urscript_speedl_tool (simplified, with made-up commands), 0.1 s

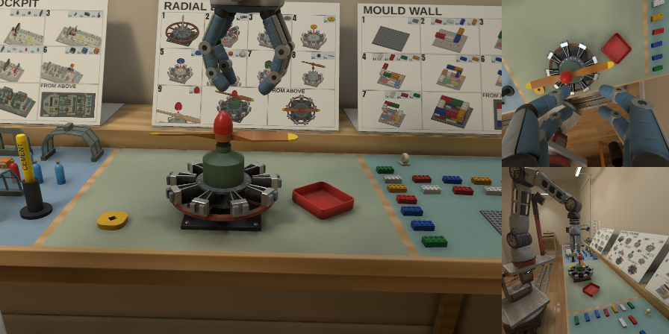R -3 126 592, 0 100 0, 97 0 -25, 42, tips 18 -29 147, 18 28 147, -18 28 147, -18 -28 147. Base. Camera 355, 1 40 92, 100 -2 0

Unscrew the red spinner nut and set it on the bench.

speedl(in_tool([0.033, -0.066, 0.015, 0.03, -0.02, 1.09]), a=5)
rq_move(171)
set_thumb([0.000, 0.000, 0.000])
set_index([0.000, 0.000, 0.000])
set_middle([0.000, 0.000, 0.000])
set_ring([0.000, 0.000, 0.000])
set_base([0.000, 0.000, 0.00])
